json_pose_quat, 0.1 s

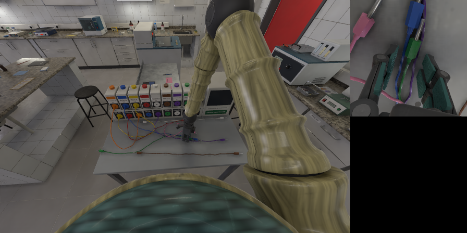R 601 -123 23, 1 1 -100, -92 40 0, 44. Camera 129 -6 776, 67 -5 -74, -7 -100 0
{"arm": {"position": [0.601, -0.123, 0.023], "rotation": [0.008, -0.550, 0.835, 0.004], "gripper": 0.044}}

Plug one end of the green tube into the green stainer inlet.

{"arm": {"gripper": 0.004}}
